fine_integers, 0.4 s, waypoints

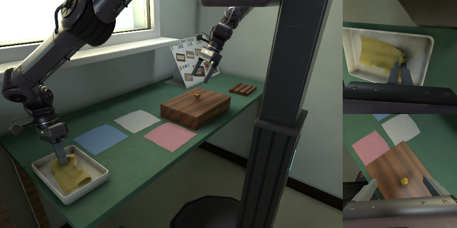R 275 -181 183, 27 38 -88, 82 -57 0, 110. L 428 411 27, -30 2 -95, 95 -6 -30, 7. Base. Camera -196 668 482, 53 -72 -45, -81 -59 0
27453,-18088,18341,-25310,-13158,-6266,11000,42807,41102,2746,-21180,-19818,3061,658,0,0,0

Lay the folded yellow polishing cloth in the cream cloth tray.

27423,-18057,18363,-25316,-13165,-6275,11000,42468,41016,2825,-21291,-19923,2848,2158,-11,-1,3
